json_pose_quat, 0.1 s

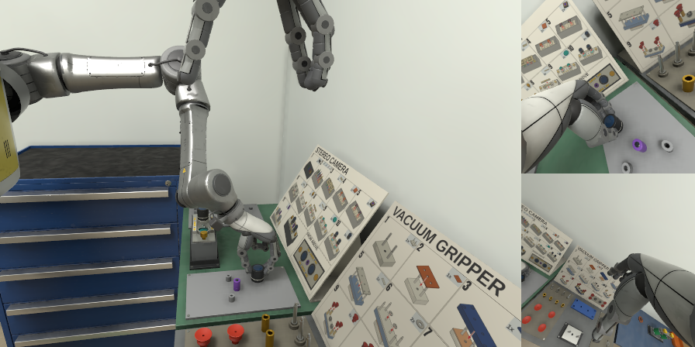R 569 -336 498, 0 0 -100, 100 0 0, 104, tips 9 -10 133, 25 112 135, 7 113 135, -11 113 131. L 653 -11 36, 0 0 -100, -100 0 0, 24, tips 15 -30 134, 26 -70 136, 7 -70 135, -11 -44 66. Base. Camera 516 -672 509, 19 93 -32, 98 -19 4
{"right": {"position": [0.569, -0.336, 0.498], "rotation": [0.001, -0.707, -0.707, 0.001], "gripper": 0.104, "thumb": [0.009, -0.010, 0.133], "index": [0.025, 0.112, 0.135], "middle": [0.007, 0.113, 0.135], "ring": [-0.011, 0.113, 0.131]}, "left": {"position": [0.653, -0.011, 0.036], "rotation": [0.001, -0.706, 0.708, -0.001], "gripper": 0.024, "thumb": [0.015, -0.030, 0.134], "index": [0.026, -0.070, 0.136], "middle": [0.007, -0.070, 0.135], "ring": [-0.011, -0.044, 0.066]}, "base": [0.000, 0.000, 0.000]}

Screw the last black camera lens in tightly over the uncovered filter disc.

{"left": {"position": [0.652, -0.011, 0.037], "gripper": 0.009, "thumb": [0.017, -0.049, 0.128], "index": [0.024, -0.059, 0.133], "middle": [0.006, -0.059, 0.131], "ring": [-0.011, -0.044, 0.063]}, "base": [0.000, 0.000, -0.001]}
